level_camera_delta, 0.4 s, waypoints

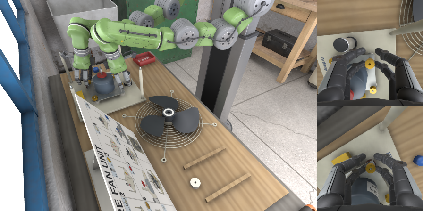R -352 571 764, -17 99 0, 1 0 100, 17, tips 18 -17 146, 18 16 147, -18 19 148, -18 -19 148. L -153 544 716, 15 98 12, 36 7 -93, 21, tips 18 18 147, 18 -18 147, -18 -19 147, -18 18 147. Base. Camera 630, 0 69 72, 100 -1 0

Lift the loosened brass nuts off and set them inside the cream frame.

R501502506500543500501t500500500i500500500m500495499r500503499 L500500500500500500501t500500500i500500500m500505498r500495499 B500500500
